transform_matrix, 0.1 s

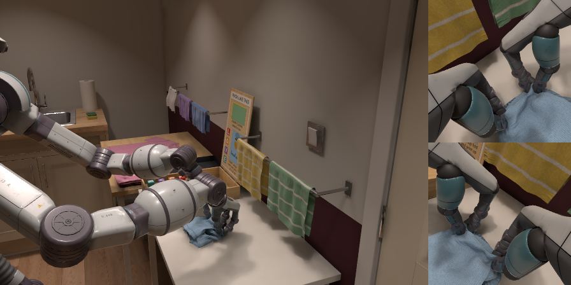R 865 -71 835, -14 15 -98, 84 54 -4, 0, tips 22 46 153, 29 64 155, 5 62 154. L 843 22 838, -5 -18 -98, -99 13 3, 0, tips 20 -44 154, 26 -65 155, 6 -64 154. Base. Camera 693 -1215 1543, 12 94 -31, 99 -13 -1
right matrix: -0.527 0.839 -0.135 0.865 0.827 0.543 0.145 -0.071 0.195 -0.035 -0.980 0.835; gripper: 0.000; thumb: 0.022 0.046 0.153; index: 0.029 0.064 0.155; middle: 0.005 0.062 0.154
left matrix: -0.122 -0.991 -0.051 0.843 -0.974 0.130 -0.185 0.022 0.190 0.027 -0.982 0.838; gripper: 0.000; thumb: 0.020 -0.044 0.154; index: 0.026 -0.065 0.155; middle: 0.006 -0.064 0.154
base: 0.000 0.000 0.000

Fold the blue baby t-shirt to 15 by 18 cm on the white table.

right matrix: -0.526 0.839 -0.138 0.866 0.827 0.543 0.144 -0.070 0.196 -0.038 -0.980 0.835; thumb: 0.025 0.074 0.142; index: 0.029 0.042 0.146; middle: 0.007 0.053 0.149
left matrix: -0.123 -0.991 -0.051 0.844 -0.974 0.130 -0.184 0.022 0.189 0.028 -0.982 0.838; thumb: 0.024 -0.075 0.142; index: 0.029 -0.042 0.146; middle: 0.007 -0.055 0.149
